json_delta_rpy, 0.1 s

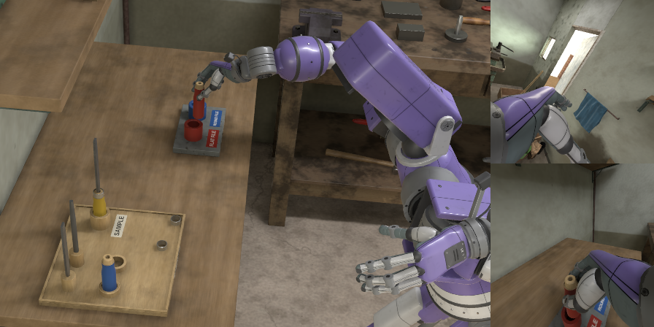R 547 -501 167, 60 16 -78, 25 -97 0, 20, tips 16 29 124, 24 63 125, 6 65 125, -10 43 56. L 249 380 456, 84 -38 -38, -44 -89 -7, 96, tips 15 12 123, 21 -106 124, 4 -106 125, -13 -107 122. Base. Camera 523 1239 1291, -5 -79 -61, -100 2 6

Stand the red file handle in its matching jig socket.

{"right": {"position": {"x": 3.0, "y": 0.2, "z": -4.2}, "rotation": {"roll": -1.0, "pitch": 0.2, "yaw": 0.0}, "grip": 0.05}}
